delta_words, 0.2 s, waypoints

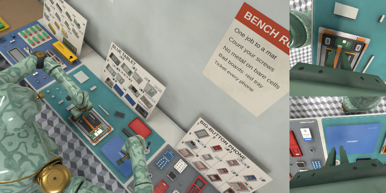R 110 1196 372, 0 100 0, -83 0 56, 13. L -168 1255 624, 0 100 0, 69 0 72, 18. Base. Camera 1282, 13 84 53, 99 -15 0

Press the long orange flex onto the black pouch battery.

R right 0 cw 1 L right 31 up 7 near 36 tipaway 0 close 1 B500500500
